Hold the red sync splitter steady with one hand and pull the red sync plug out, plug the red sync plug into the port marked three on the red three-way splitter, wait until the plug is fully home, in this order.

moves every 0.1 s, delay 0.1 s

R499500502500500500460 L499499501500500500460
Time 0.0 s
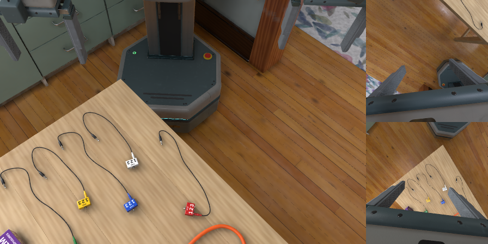C559 R433631363500600500600500495128e404601434 L574636378500600500400500505128e607607447

R501504498499503499460 L494501497499500500460
R505511491498509497460 L486506491497501500460e492495496
R510521482496517495460 L475512481495501500460e485489496
R515531474494524492468 L465517472493502500461e480488493
R520538469493530489500 L456522464491502501500e476495485
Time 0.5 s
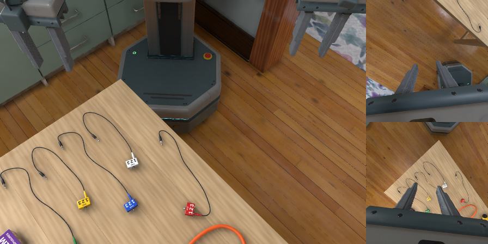C559 R436635360503600498599497484054e404603433 L569639374500600497400500505044e606606446

R524542466493534486500 L449526458489503501500e474503478
R528543466494536484500 L444530454488503501500e472509474
R530543468495537482500 L442531452487503501500e471514471
R531541471497537480500 L442532452487503502500e470519469
R532539474498537479500 L443533452487503502500
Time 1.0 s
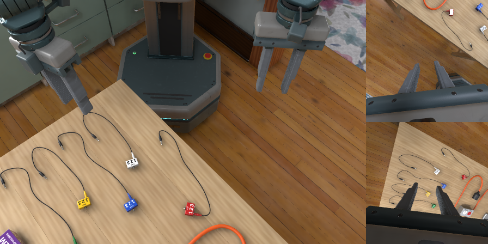C559 R447654345520597483574474438054e397614429 L547652354499598481400501509044e593607436

R533536477500536477500 L444534451487503502500
R534533479502535476500 L444535451487503502500
R533531482504535475500 L445536451487503502500
R533528485506534474500 L447537451486503502500e463524473
R533525488507533474500 L449539450486503502500e462526475
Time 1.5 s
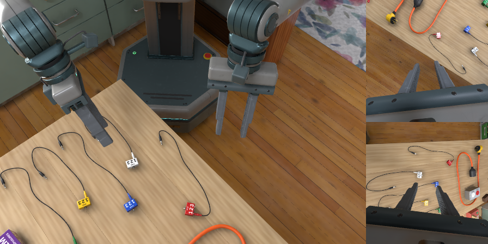C559 R461668336538588472523461411054e391625426 L525667334496594465401501514044e579616425

R532523491509531473500 L452540450486503503500e462529475
R531521493510530472500 L456542453488503503500e463533477
R530519494512529471500 L463542456489503503500
R528516496513527472500 L472538464491502502500
R526512498513524473500 L481532471493501501500
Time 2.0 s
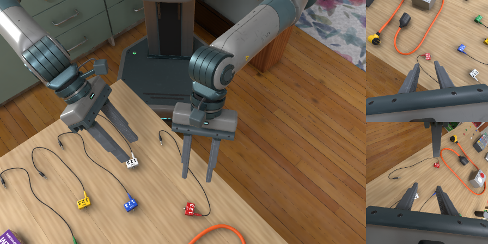C559 R472677333554576465475474407054e386632426 L509682316492588453401500517044e567624417

R522509500511520477500 L489521481495501501500
R517506500509516481500 L495511490
R511504501507511487500
hold
hold
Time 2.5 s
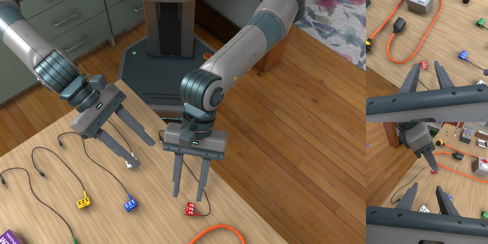C559 R480681332565565460449499414054e383639426 L505689310490585448402500518044e562632414

hold
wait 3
R501498502 L501498502
L501498503
hold
hold
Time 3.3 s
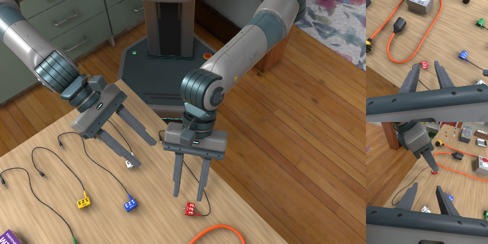C559 R480681332565564460448500415054e382639426 L505689310490585448402500518044e562632414

hold
L500500501
L501505498
L503512495
L504520492
L505525491
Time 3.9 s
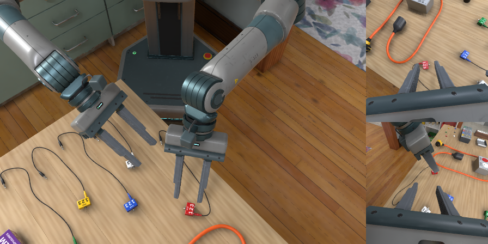C559 R480680332565564460448500415054e382639426 L506691309490585448402500518044e562633414

L505523493
L504520496e496513497
L502516499
R500498502 L501514500
hold
